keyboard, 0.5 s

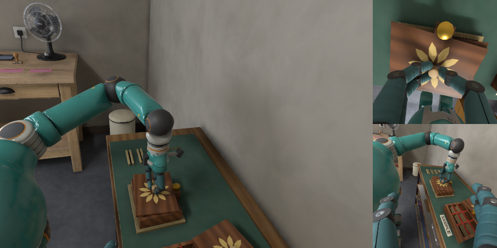R -139 359 191, 5 29 96, 96 -28 4, 126, tips 0 -75 146, 12 74 147, -12 74 147. L -37 544 539, -1 100 1, 43 1 -90, 10, tips 0 14 145, 12 -12 146, -12 -14 146. Base. Camera 1481, 5 50 87, 99 -11 0

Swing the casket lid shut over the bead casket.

L> d2 s5 q5 z4 thumb 0 5 1 index 0 -4 0 middle 0 -7 2
